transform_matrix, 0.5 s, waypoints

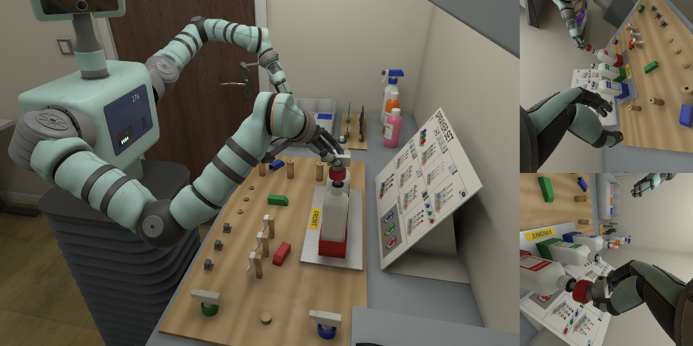R 621 -64 281, 70 0 -71, 0 100 0, 11, tips 13 26 104, 20 49 106, 5 50 105. L 428 339 271, 28 20 -94, -58 82 0, 36, tips 12 -15 104, 20 -63 105, 6 -63 105. Base. Camera 635 -724 647, -24 82 -52, 97 24 -5
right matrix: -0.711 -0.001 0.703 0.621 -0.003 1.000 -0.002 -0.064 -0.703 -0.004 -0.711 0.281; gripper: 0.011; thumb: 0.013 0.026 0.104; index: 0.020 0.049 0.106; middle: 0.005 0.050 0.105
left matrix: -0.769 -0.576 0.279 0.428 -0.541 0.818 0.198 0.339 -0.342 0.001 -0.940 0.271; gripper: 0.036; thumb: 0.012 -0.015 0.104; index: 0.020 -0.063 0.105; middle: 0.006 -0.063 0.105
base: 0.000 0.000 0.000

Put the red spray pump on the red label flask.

right matrix: -0.706 -0.001 0.708 0.625 -0.001 1.000 0.001 -0.062 -0.708 0.000 -0.706 0.278; gripper: 0.000; thumb: 0.015 0.036 0.101; index: 0.019 0.042 0.103; middle: 0.005 0.046 0.103
left matrix: -0.769 -0.575 0.280 0.428 -0.540 0.818 0.198 0.339 -0.343 0.001 -0.939 0.272; gripper: 0.037; thumb: 0.012 -0.014 0.104
